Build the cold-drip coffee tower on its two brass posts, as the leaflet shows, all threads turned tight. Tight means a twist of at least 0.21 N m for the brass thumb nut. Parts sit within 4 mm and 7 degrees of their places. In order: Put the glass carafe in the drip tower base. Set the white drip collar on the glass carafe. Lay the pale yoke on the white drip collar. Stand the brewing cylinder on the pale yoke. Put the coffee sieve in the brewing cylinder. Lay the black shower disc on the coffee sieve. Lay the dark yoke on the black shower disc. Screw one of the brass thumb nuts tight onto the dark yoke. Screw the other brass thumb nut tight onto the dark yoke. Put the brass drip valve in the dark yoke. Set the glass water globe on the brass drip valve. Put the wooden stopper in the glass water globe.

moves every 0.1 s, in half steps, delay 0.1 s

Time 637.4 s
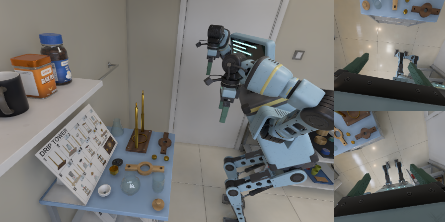C529 R568577513500600501522499598110e608560567 L564594413500600500522500598110e624559368

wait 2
L501500497
L503500492502498499500
L505502487503494501500
L508502483503492501500
L509504481504492500500e518512486
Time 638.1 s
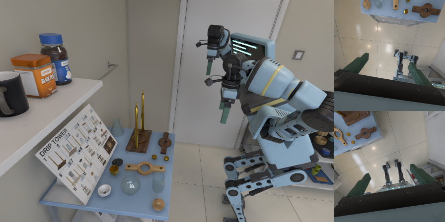C529 R568577513500600501522499598110e608560567 L565595412500600501520499598110e624561367

L512506477504492500500e521514484
L515506474504490500500e521520479
L516508471507490501500e522526475
L515512469509490500500e521530473
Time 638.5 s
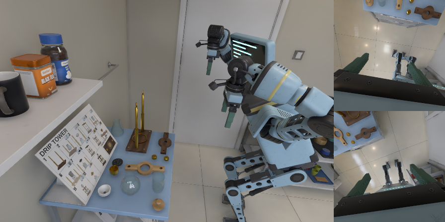C529 R568577513500600501522499598110e608560567 L567596408499600503514497599110e629564363

L517516470508488499500e521534473
L518518472508488499500e521538473
L517520475510488498500e518542472
L518524477512490497500e516546471
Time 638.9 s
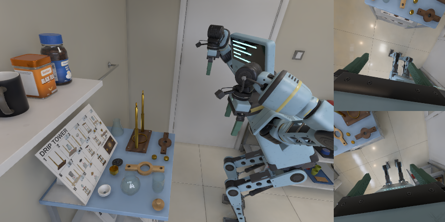C529 R568577513500600501522499598110e608560567 L571599401499599510505490599110e634572357

L517528479512492497500e514550472
L516528482512492497500e510552474
L515530489512494497500e504556474
L513532494509496496500e498556477
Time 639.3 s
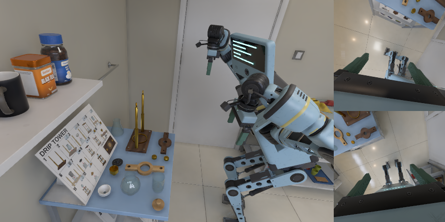C529 R568577513500600501522499598110e608560567 L575604396500598519498481598110e637583350

L511534500509498496500e491556480
L510534507511500495500e487558482
L508532512509502496500e481552487
L505530515506504495500e473554488
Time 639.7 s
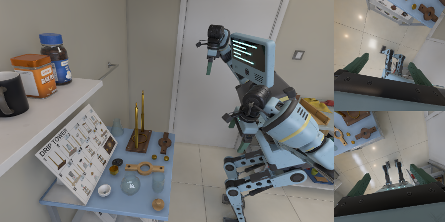C529 R568577513500600501522499598110e608560567 L578613396502596529494471596110e635596346

L503528521505506496500e465550491
L503524525503506497500e461544496
L502522530501508497500e460538498
L500518530499510498500e457530502
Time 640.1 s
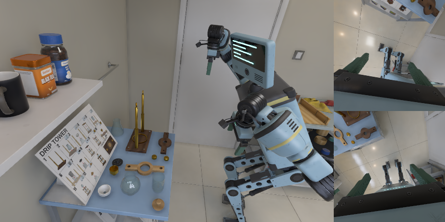C529 R568577513500600501522499598110e608560567 L578618400506594532497468595110e628607344

L500514530497510499500e453526503
L500512530496510500500e454520505
L501510532494510501500e456512509
L502508530492510501500
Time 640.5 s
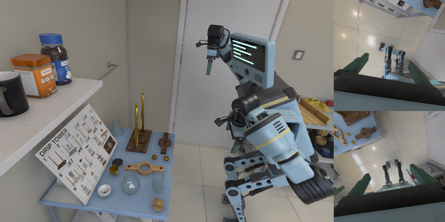C529 R568577513500600501522499598110e608560567 L579622406509595531503469595110e618613345

L502506528490510502500
L503504525491510504500e458498514
Re501496502 L504502523489510505500e468486512
L503500521487508506500e472482515
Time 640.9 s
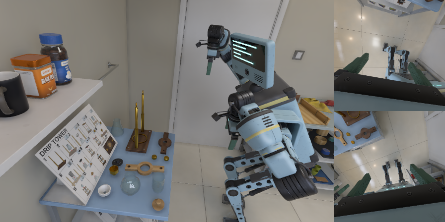C529 R568577513500600501522499598110e608559567 L579624414509597522512477596110e608614348

L503498521485508507500e465480516
L502498519485506507500e468478517
L502498514487506506500e477480512
L502498510489504505500e483482510
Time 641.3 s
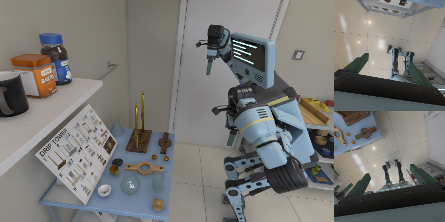C529 R568577513500600501522499598110e608559567 L579624418506599512518487597110e602609351

L504498509491502504500e483482512
L503498507491502504500e488484508
L502498505494502505500
L500498504495502504500
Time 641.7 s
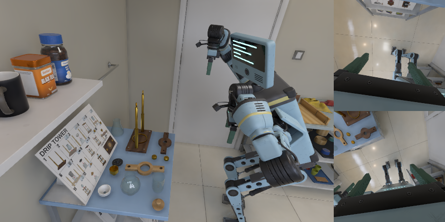C529 R568577513500600501522499598110e608560567 L580623420502600504521495598110e598605353

L499498503495502502500
L501500502
L501500502498500501500
hold
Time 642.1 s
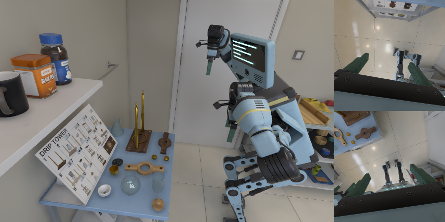C529 R568577513500600501522499598110e608560567 L580623421500600501522499598110e596604354

hold
B501500500
B507500502
B518500505
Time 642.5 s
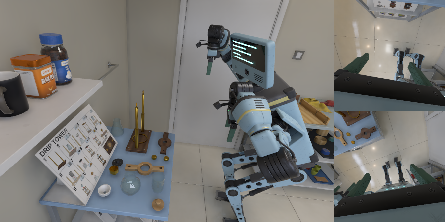C529 R568577513500600501522499598110e608560567 L580623421500600500522500598110e596604354

B530500508
B541500510
B550500512
B557500514
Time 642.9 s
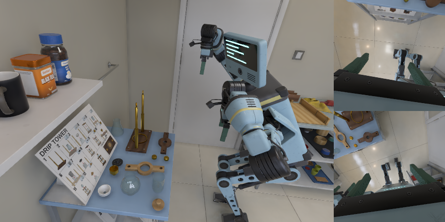C529 R556577513500600501520499598110e594560569 L570623421500600500520500598110e587604355

B561501515
B564501516
B564501516
B561500515
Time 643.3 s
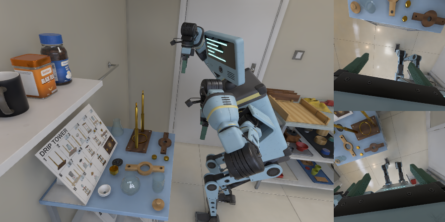C529 R532577513500600501516499599110e564560570 L550623422500600500516500599110e567604357

B555500514
B548500512
B539501510
B529501507
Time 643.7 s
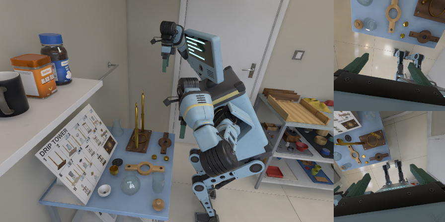C529 R502577512500600501511499599110e536560571 L524623422500600500511500599110e548604358

B518500505
hold
hold
hold
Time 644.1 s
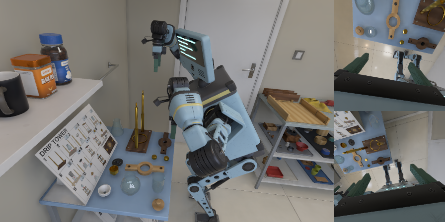C529 R493577511500600501509499600110e526560570 L516623422500600500509500600110e541604358

hold
hold
hold
hold
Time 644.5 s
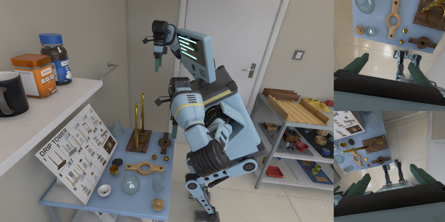C529 R494577511500600501509499600110e526560570 L517623422500600500510500600110e542604358

hold
hold
R481520502500498500496 L480512489500500500497
R459540505501496502479 L458524479501498502484
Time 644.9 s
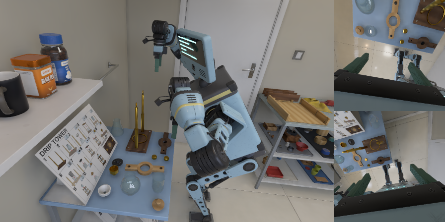C529 R494577511500600501509499600110e526560570 L517623422500600500509500600110e542604358

R437556506500490509500 L435534472501492506500
R424566508500482515477 L421540465500488511486
R418566508500476520500 L416542465500484515500
R417566506499472522495e478534519 L414542464499480518497
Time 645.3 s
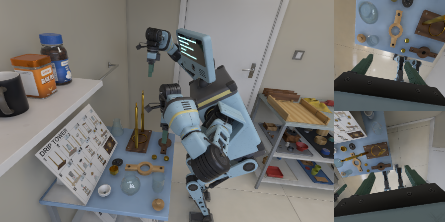C529 R481588513494600501501499600075e521566573 L504630416496600500504500600080e543608356

R419568506498472521500e479536522 L412540465499480518500
R421570505496472521500e478540523 L412540465499482518500
R424574506495472522500 L411540463499480518500
R432580504495472522500 L411540463497480519500
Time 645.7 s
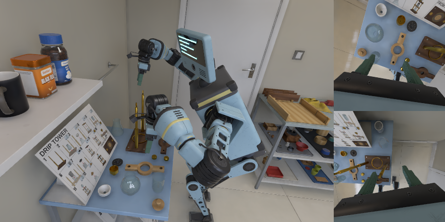C529 R463603514479598497480499598070e515575577 L485639407484599498490500599077e544612356

R440584503492474521500 L411540463497480519500
R447588500492474521500 L413542462497480517500
R454588494491472519500 L417546462495480518500e483506506
R458592488489472520500 L421554461495480518500e484508507
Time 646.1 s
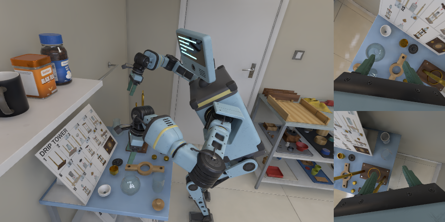C529 R450619515467594488463499593070e511587585 L469647400474596494477500597077e540614357

R465594481488472518500 L429562464495482518500e484512507
R471592474488474516500 L441572467494482516500e484516507
R475588468489478514500 L457578473495484513500e489518505
R480584465492484510500 L469578481498490510500e493518503
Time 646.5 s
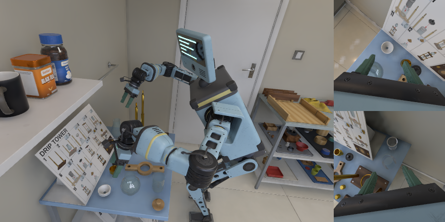C529 R441640511459587473444499583070e508602590 L453660391465592485463501593077e537617359

R486564469494492507500 L481564487499494507500
R490546478 L490548492
R495522489 L497524497
R498508496500500500500
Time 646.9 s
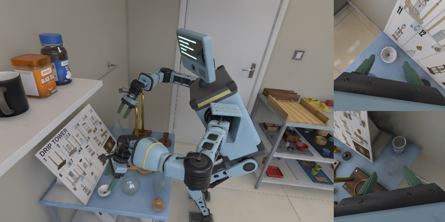C529 R437656505456582464436500577070e506611587 L447676387461590480457501590077e535620359

hold
hold
R488508499
R478518495
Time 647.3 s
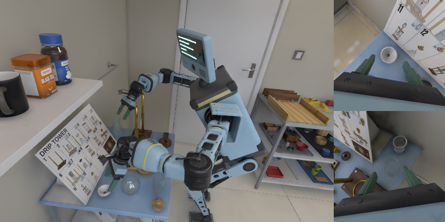C529 R437658504456582464436499577070e506612587 L447678387460590480457501590077e535620359

R474528490
R475532487
R477530488
R483524490
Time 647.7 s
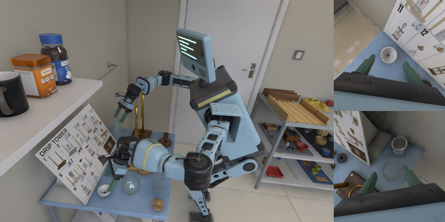C529 R431664502456582464436500577070e504616582 L447678387460590480457501590077e535620359

R490516492
R494510496
R497506499
hold
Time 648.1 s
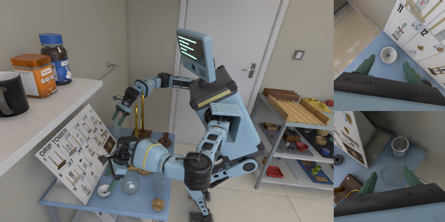C529 R429668500456582464436500577070e503618579 L447678387460590480457501590077e535620359

hold
R500500500500500500462
hold
hold
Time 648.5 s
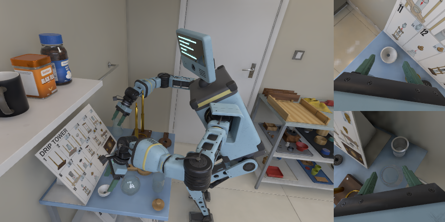C529 R428668500456582464436500577065e503618579 L447678387460590480457501590077e535620359

hold
hold
hold
R503474501
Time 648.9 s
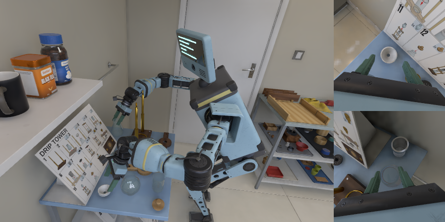C529 R428668500456582464436499577048e503618579 L447678387460590480457501590077e535620359

R505446502
R507416501
R512400503e504442505 L500500500
R517392503e506436504
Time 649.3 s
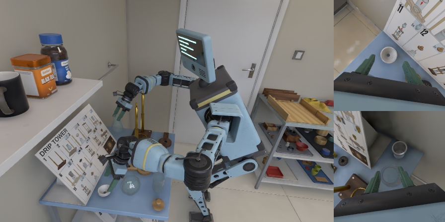C529 R429660500456582464436500577048e503613580 L447678387460590480457501590077e535620359

R521392502
R525394497500502500500
R531394495501506502500
R543402489501512502500
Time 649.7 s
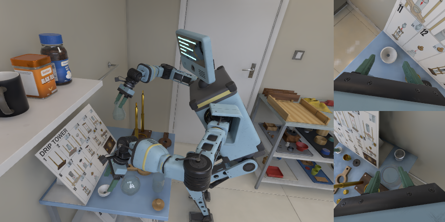C529 R434634501456582464436500577048e506600581 L446678387460590480457501590077e535621359

R555410482500518500500
R568432472500522500500
R580452460500524500500
R585480449500524500500e516448471
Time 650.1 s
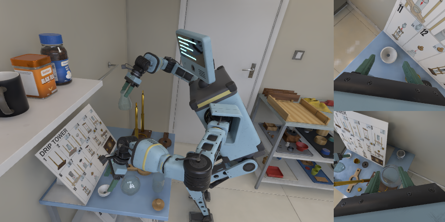C529 R446615497451582471447499585048e510587579 L447678387460590480457501590077e535621359

R584504443499522498500e511458460
R569530443499522498500
R550554449500520500500
R531576466500520500500
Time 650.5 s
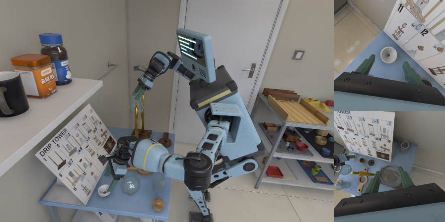C529 R462614486447582479461499592048e512578571 L447678387460590480457501590077e535620359

R519598483499522498500
R510608498499520498500
R505606506500516500500e484534488
R503602512500510500500e484536494
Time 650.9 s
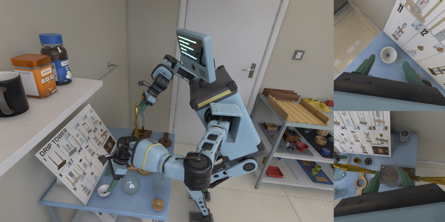C529 R468636480444582489479499598048e509583563 L447678387460590480457501590077e535620359

R503596512e484540498
R502576510
R501552506
R501526502
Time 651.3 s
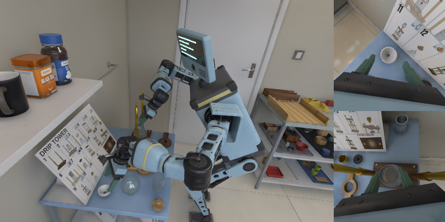C529 R468656483443582491483499599048e505592562 L447678387460590480457501590077e535620359

hold
hold
hold
hold
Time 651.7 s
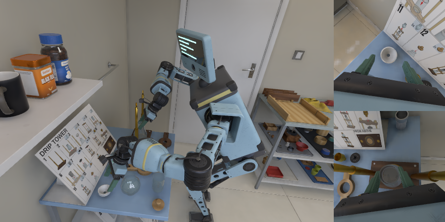C529 R468660483443582491483499599048e505594562 L447678387460590480457501590077e535620359

R498500501
R496504502
R497506503
R497504503
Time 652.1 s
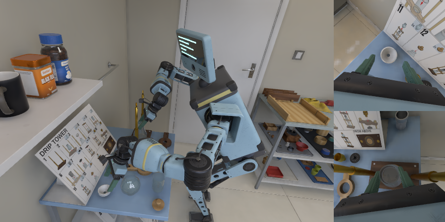C529 R468660483443582491483499599048e505594562 L447678387460590480457501590077e535620359

R498504501
R500506500
R500508500
R500506500
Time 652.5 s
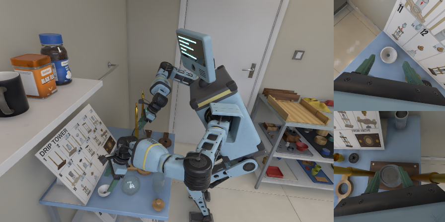C529 R468662484443582491483499599048e504595562 L447678387460590480457501590077e535620359

R500506500
R502506499
hold
hold
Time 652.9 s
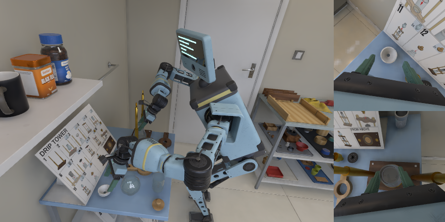C529 R467663483443582491483499599048e504596562 L447678387460590480457501590077e535620359

R500500500
hold
R500500500500500500513
hold
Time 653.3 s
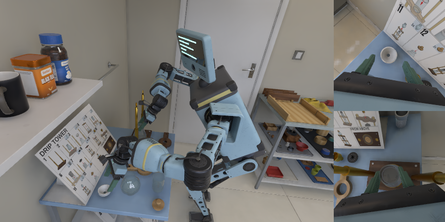C529 R468664483443582491483499599048e504596562 L447678387460590480457501590077e535620359

hold
hold
R501498502 L500502500
R505480502 L497510497
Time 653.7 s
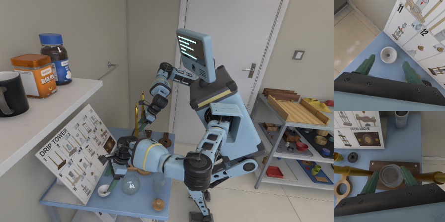C529 R468663483443582491483499599061e504596562 L447678387460590480457501590077e535620359

R517458503 L491522495
R541446514 L488532492
R563446529499500498507 L485536491
R567456551 L485534491
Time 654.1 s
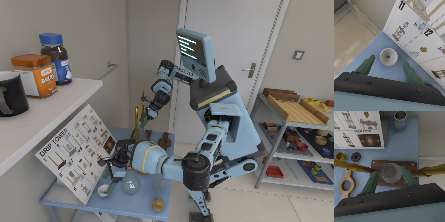C529 R472656485443582491483499598061e506591564 L445682386460590480457501590077e534622360

R561472572500500500508e525466566 L489528494
R546488589e529474584 L492520497
R527496600500500500503 L495510498500500500462
R509502603 L497504499
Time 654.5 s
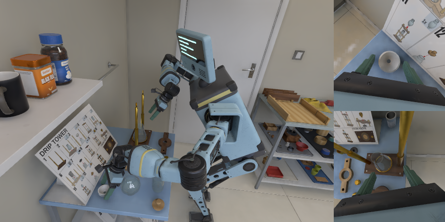C529 R485649499443582491483499598077e511584579 L442688385460590480457501590077e532624361

R496508605
R485510603
R478512602
R476512598e561524587
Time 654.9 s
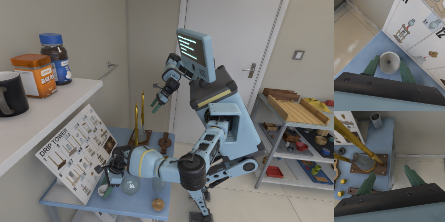C529 R485650523443582490482499598080e520587603 L442689384460590480457501590054e531624362

R476514592
R480512573
R484512553
R491506528
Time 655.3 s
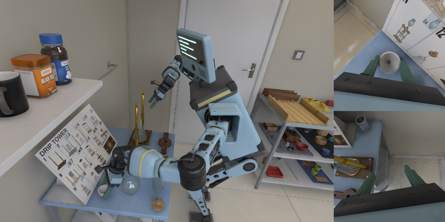C529 R481652540443582490482500598080e533594620 L442689384460590480457501590054e531624361

hold
hold
hold
hold
